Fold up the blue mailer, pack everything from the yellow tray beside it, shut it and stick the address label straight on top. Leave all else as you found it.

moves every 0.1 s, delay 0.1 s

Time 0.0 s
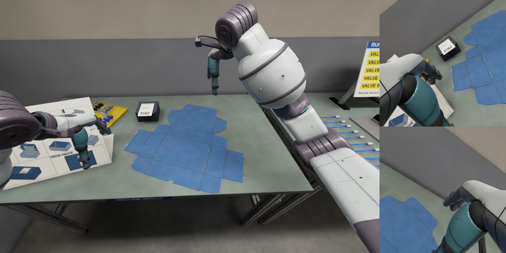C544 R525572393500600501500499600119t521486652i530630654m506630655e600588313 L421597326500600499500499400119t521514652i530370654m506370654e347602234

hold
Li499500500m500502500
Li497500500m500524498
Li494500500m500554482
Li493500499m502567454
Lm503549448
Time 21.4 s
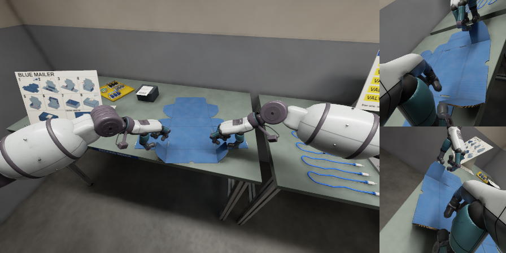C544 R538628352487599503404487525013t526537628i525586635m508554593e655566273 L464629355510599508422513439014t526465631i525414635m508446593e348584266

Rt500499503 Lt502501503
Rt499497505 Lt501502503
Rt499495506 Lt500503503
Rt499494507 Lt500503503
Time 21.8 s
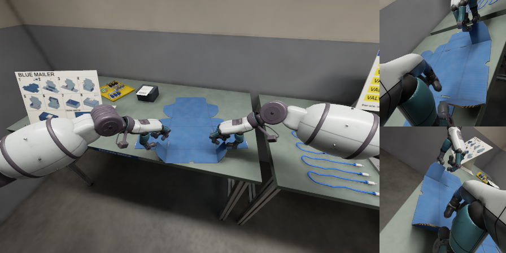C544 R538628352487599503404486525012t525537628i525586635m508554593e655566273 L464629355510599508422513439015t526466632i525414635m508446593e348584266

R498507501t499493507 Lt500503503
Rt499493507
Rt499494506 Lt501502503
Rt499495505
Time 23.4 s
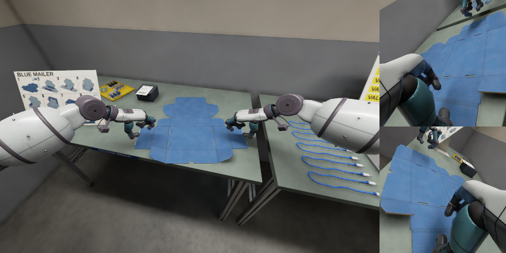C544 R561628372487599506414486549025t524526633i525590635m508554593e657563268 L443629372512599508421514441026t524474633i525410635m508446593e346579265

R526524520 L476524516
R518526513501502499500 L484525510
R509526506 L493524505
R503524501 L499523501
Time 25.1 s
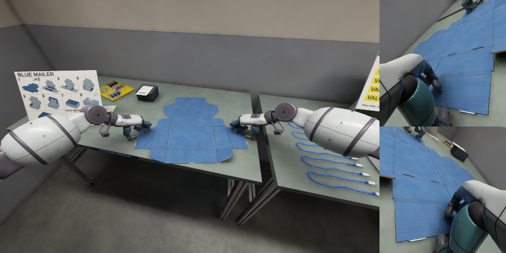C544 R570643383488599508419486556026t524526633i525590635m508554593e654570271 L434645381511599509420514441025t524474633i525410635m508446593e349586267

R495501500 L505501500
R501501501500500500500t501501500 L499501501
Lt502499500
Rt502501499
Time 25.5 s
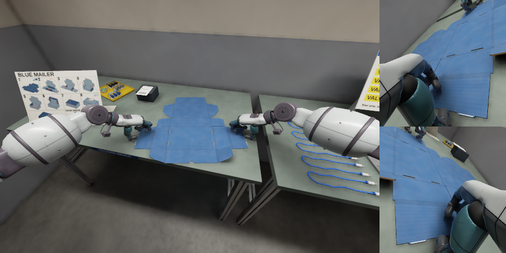C544 R569643382488599507418486556026t524526634i525590635m508554593e654570271 L435645381511599508420514442025t524474633i525410635m508446593e350586267

hold
hold
R499496500 L501496500
R498491500 L502492500
R497488500 L503488500
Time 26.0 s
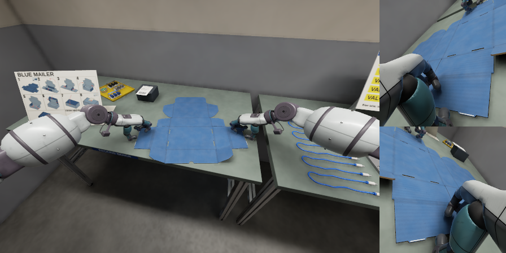C544 R569642382488599507419486556026t524526633i525590635m508554593e654570270 L435644381511599509420514442026t524474634i525410635m508446593e349585267

R495487500 L505487500t501499499
R493485500t501501499 L507485500
R490483500t501502499 L510483500
R487483500 L513483500t503498498
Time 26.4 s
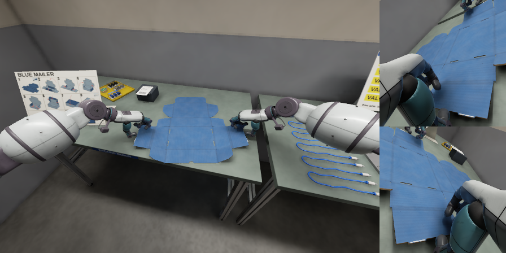C544 R568636383488599508418486556027t523525634i525590635m508554593e655568271 L436638381511599509420514442027t522475634i525410635m508446593e349584267

R484484500t502503499 L516484501
R484487500 L517488501t504497499
R484492500t503503499e497495507 L516491501t504497499
R485495501 L516494501
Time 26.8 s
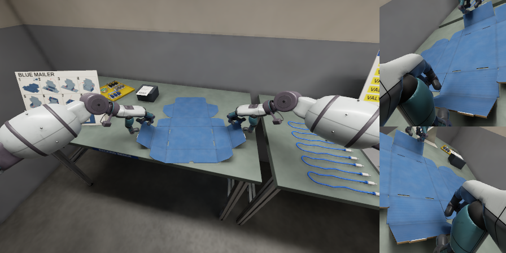C544 R562628383488599508418486556025t523526633i525590635m508554593e654566274 L442630382511599509420514442025t523473632i525410635m508446593e350583271

R486496501t503502500 L515496501
R491500500t503501500 L509500501t503499501
R495502500 Lt502500502
Rt502500501
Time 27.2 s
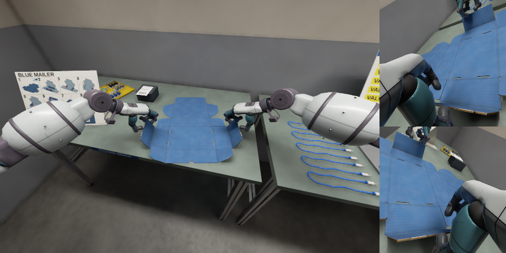C544 R559627383488599507418486556023t525528632i525590635m508554593e653565275 L446628382511599508420514442023t526472631i525410635m508446593e352583273

Rt502499502 Lt501501503
hold
Lt500502503
Rt501498502
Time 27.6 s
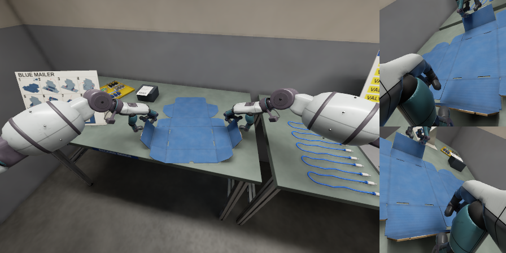C544 R559626383488599507418486556024t525528632i525590635m508554593e653565275 L446628382511599508420514442024t525473632i525410635m508446593e352583273

hold
Rt501497502 Lt501501502
Rt502498502 Lt501501502
Rt502498502 Lt501501502
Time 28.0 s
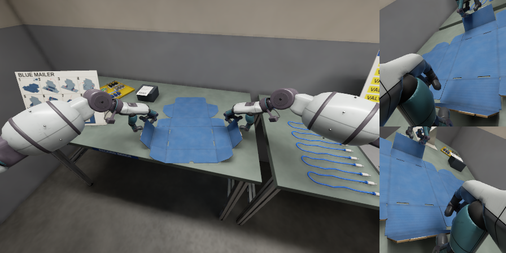C544 R559626383488599507418486556025t524526633i525590635m508554593e653565275 L446628382511599508420514442026t524474633i525410635m508446593e352583273

Rt502498502
Rt502499502 Lt501500501i500501500
R501501502500499500500t501504500i500497500 L498502502500501500500t501496500i500504500
R506496506501497500500t501503500i500498500m500500499 L493498505500503499500t501497499i500503499
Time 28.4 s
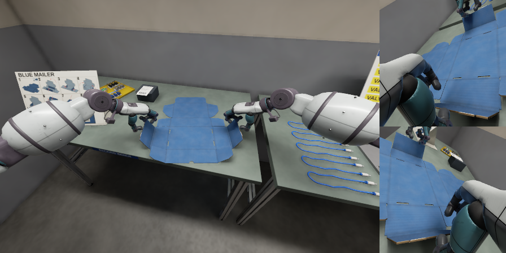C544 R559626383489599507418487555026t524526634i525589635m508554593e653565275 L445628382511599508419513442025t524474634i525411635m508446593e352583273

R503494514501493501500t501509497i501492498m500500497 L494496513500507499500t501491497i501507497m500500497
R496497523500488501500t501514496i502487496m500499496 L501497523500512500500t501487496i502512496m501501496
R490502529500485500500t500499500i500500501m500500501 L508502529500515500500t500501500i500500501m500500501
R489503531500484500500t500496502i500502502m500500502 L511504532500515500500t500504501i500498502e529504536
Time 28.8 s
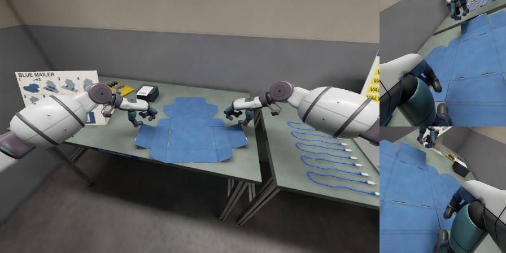C544 R558625392487599506410485541009t525537631i526579633m508554590e647568284 L445627390513599506411514456010t525464631i526421633m509446590e358585282

R488502531500484500500t499494502i499506502 L511503531500515501500t499506502i499494502
R488501529500485499500e465504537 L511501529500516501500
R488510525500488499500e467503532 L511508526500513500500
R488521521500492500500 L512520522500509500500
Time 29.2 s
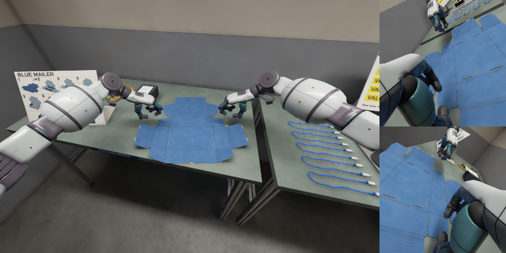C544 R553625402486599503404485522018t524531633i526585635m508554593e636571295 L450628401514599503404514476019t524470633i526415635m508446593e369585293

R490530514500495499500 L510530515
R492531508 L508531509500501501500
R495527503 L504528503
R497524500 L503524500
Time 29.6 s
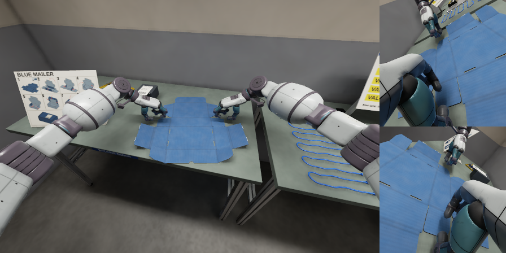C544 R549638408486599502402486516018t524531633i525585635m508554593e625576303 L454640407514599502403514481019t524470633i525415635m508446593e380589300

R499516499 L500516499
R500507500 L500507500
hold
Lt500500501
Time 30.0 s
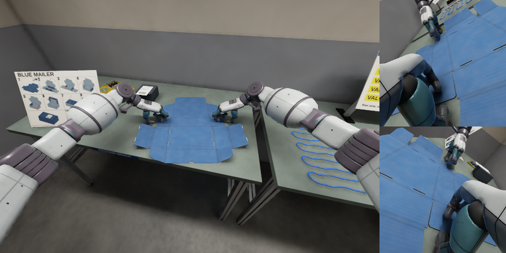C544 R549643408486599502402486516018t524531633i525585635m508554593e623579304 L454645407514599502403514481019t524469633i525415635m508446593e382592301

hold
R499501500 L502502500
R497501500 L503502500
R495502500 L505501500
R496502500 L506501500
